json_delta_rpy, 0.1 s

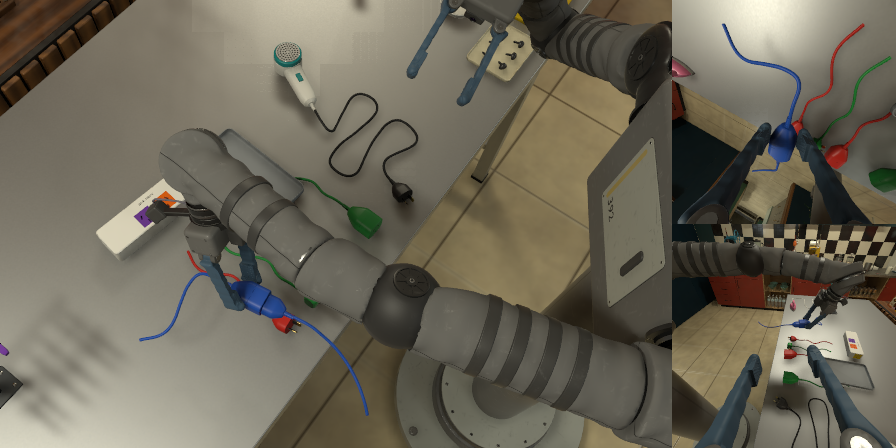R 364 -214 302, 36 83 -43, 93 -31 18, 71. L 624 86 117, -24 36 -90, -29 -91 -29, 40. Camera 480 423 1112, 1 -43 -90, -99 -12 5

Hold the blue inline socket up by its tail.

{"right": {"position": {"x": 3.9, "y": 3.4, "z": -2.7}, "rotation": {"roll": -1.7, "pitch": 1.5, "yaw": 0.2}, "grip": 0.54}, "left": {"position": {"x": -6.7, "y": -3.7, "z": 1.7}, "rotation": {"roll": -0.2, "pitch": -0.1, "yaw": 4.1}, "grip": 0.01}}
